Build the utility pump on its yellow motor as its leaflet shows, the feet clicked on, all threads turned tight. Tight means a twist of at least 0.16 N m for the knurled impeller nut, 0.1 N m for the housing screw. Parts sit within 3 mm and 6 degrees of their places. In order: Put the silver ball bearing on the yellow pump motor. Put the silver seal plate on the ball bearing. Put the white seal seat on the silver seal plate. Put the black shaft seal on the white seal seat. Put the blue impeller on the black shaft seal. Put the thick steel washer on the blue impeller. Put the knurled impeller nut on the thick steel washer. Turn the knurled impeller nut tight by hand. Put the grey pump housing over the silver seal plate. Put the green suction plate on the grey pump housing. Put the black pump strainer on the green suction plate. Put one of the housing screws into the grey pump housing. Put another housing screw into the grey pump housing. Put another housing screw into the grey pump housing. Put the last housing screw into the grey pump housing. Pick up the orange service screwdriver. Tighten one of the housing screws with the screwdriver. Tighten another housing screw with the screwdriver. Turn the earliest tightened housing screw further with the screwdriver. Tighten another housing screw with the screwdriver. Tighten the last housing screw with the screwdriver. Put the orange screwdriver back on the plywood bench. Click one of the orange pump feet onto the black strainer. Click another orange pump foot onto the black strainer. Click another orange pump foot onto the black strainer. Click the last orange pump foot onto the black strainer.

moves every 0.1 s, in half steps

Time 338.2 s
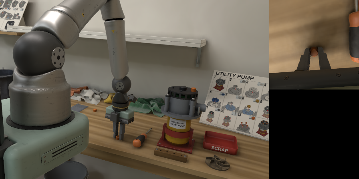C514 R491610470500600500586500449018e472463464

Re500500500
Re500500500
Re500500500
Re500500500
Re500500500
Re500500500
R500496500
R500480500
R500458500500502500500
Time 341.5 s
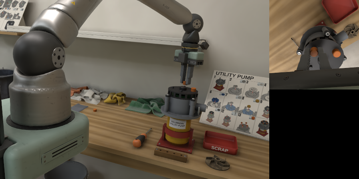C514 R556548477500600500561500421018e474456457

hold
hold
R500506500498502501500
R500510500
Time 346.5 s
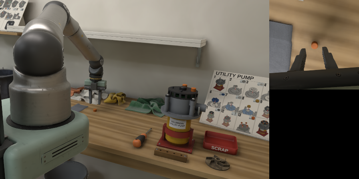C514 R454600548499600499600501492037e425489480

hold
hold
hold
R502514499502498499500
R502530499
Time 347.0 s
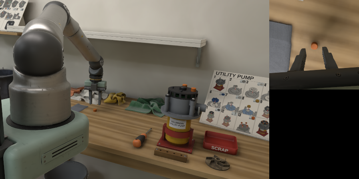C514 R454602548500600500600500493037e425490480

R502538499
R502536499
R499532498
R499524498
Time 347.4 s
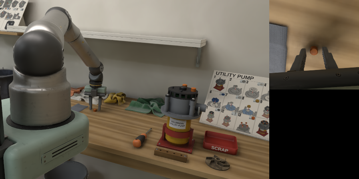C514 R454609548500600500600500493037e426495482

R500512500
hold
hold
R500500500500500500463
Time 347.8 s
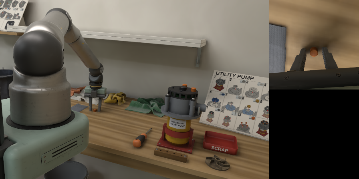C514 R454610548500600500600500493037e427496482

hold
hold
hold
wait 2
R503482496
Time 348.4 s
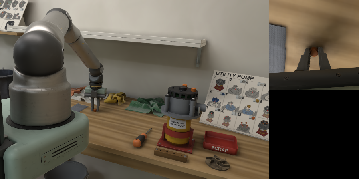C514 R454610548500600500600500493018e427496482

R511462490502502499500
R532440470500506500500
R553426450500510500500e508424476
R566416439500514500500
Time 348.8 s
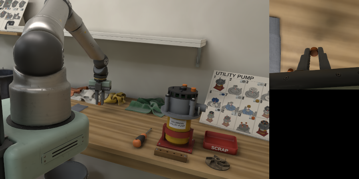C514 R463596540500600502599500488018e428483478

R566416435498516501500
R568420436497516499500
R570420435497518499500
R569418433498520501500
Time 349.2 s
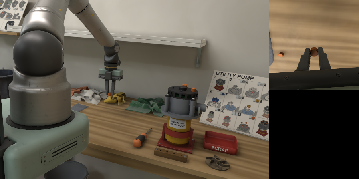C514 R475580528500600501597500476018e432466470

R571420432500520500500e519440459
R570420435500522500500
R568420436498522501500
R572420434498522501500
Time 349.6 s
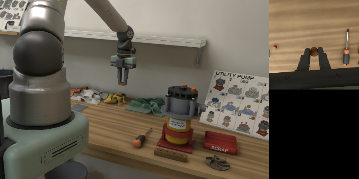C514 R493560511500600501591501459018e437452460

R571422432499524498500
R571422432499524498500e517462460
R572424434498522501500e518468464
R572426434498522501500e522470464
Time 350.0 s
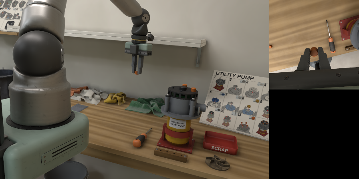C514 R508543496500600501583501444018e442443451

R573426431500524500500e524472463
R575430428500524500500
R577438427500522500500
R581446425500520500500
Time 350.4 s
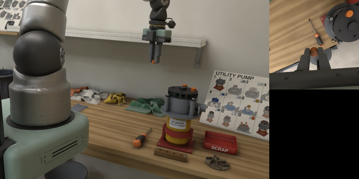C514 R525528480500600501572501430018e448438443

R584454423498520501500e538496487
R587478419498520501500e546506501
R584510423499518498500e552514509
R569552438499516498500e553524520
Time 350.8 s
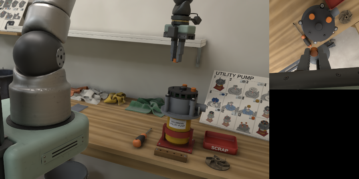C514 R543526463500600501561501421018e458438442

R550586454500514500500e552534532
R529596474500510500500e541534535
R512586489499508498500e528530528
R503562496e516522519
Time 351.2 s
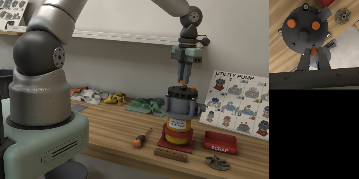C514 R549546458500600500555500416018e468446448

R500536500502502499500e508514512
R500516500e504506507
Re501500502
hold
hold
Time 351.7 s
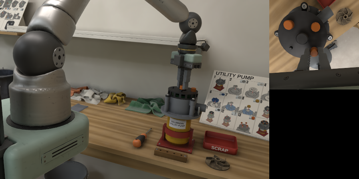C514 R549549458500600501554501416018e469447450

hold
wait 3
R499502503498500501500
R499508503
R498512501
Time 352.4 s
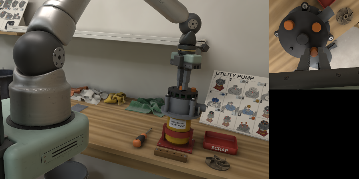C514 R549550458500600500554500416018e469448451

R499514498
R500516500
R501518502
R501518502
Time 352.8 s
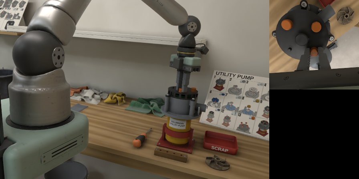C514 R548552458500600501554501416018e470449451

R501522502
R501524502
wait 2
R501512502
R500504500
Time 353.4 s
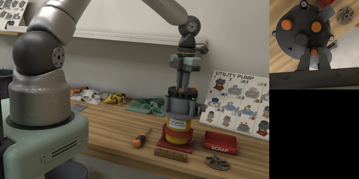C514 R548552458500600500554501416018e470449451

R500502500
R500502500498502501510
R500502500498502501508
hold
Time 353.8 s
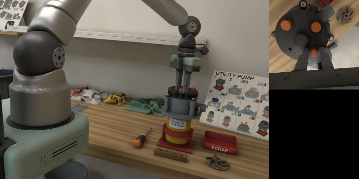C514 R548552458499600500553500415026e470449451

hold
R500498500
R501490502
R501480502
R500472500500498500500
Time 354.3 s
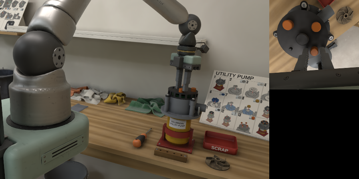C514 R548550458500600500554500416026e469448451

R493468504500494500500
R468460516500488500500
R439458534500480500500e443468480
R414480547500470500500e434470480
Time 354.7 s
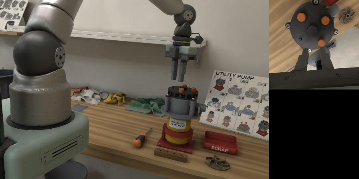C514 R541541462500600500561500421026e462442447

R399510554500464500511e437476483
R395530558500460500500e444484488
R397538557500456500500e453490492
R398544555500452500500e461496498
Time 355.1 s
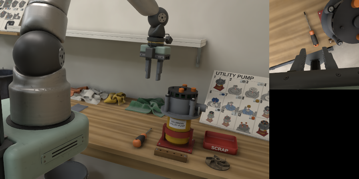C514 R519546474500600500582500443037e449439444

R399548554500450500500
R399550554500448500500
R402552555501446502500
R401554553501446502500
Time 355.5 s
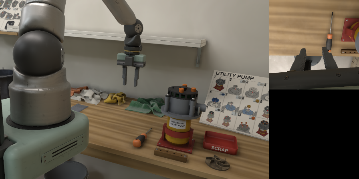C514 R497557486500600500598500479037e443439445

R401556553500446500500e470520524
R401556553500446500500e466526531
R404556554500446500500
R406558553501448502500
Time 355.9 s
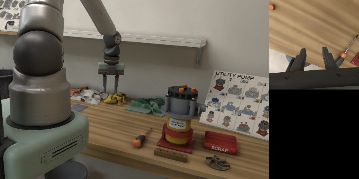C514 R476570498500600499598500521037e436444452

R403558552501450502500
R406558553500452500500
R405562551500454500500e462546540
R407564550501458502500e459552539
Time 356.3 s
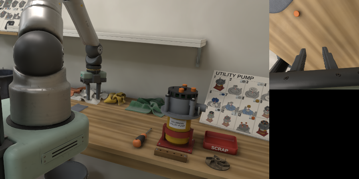C514 R455583510500600499584500555037e429453460

R410564548501464502500e463554537
R423560542503472501500
R440554533502478499500
R463542519500486500500
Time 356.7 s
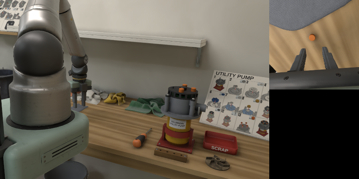C514 R438596519500600499569500573037e422465468

R483528511501494502500
R496512505
R498504501
R500500500500500500500
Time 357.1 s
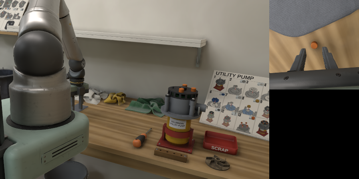C514 R435600520499600500567501574037e422468469

hold
hold
hold
R500514500
R500530500
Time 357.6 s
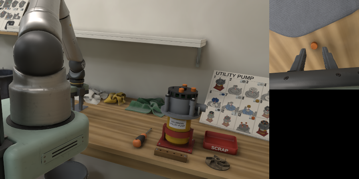C514 R435602520499600500567501575037e422469470

R500538500502498499500
R500536500
R500530500
R502522499
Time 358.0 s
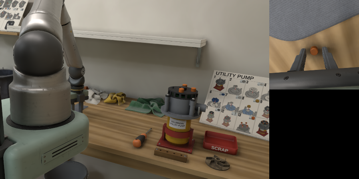C514 R436609520500600500566500575037e423474473

R502510499
R500502500
hold
R498500501500500500463
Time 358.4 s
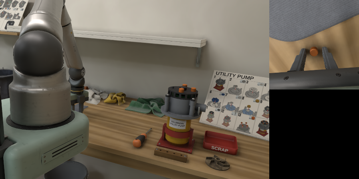C514 R436610520500600501566500575032e423475474

hold
hold
hold
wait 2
R504480498500502500500
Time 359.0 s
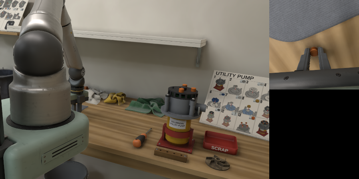C514 R436610520500600500566500575018e423475474

R509456495500504500500
R528426485500508500500e501446468
R551408476499514498500e512430458
R568400470500520500500e525424451
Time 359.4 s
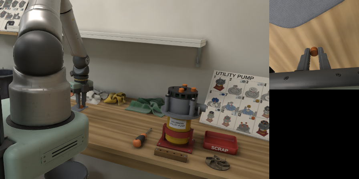C514 R443593517500600501572499569018e424463467

R578404464498522501500e531430450
R582408462498524501500
R584410462499526498500
R585412461499528498500
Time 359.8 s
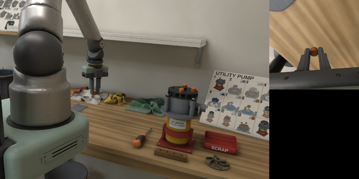C514 R461572508500600501584499554018e431448455

R587414460498530501500
R588414461498532501500
R587414460500532500500e521464453
R589416459499532498500
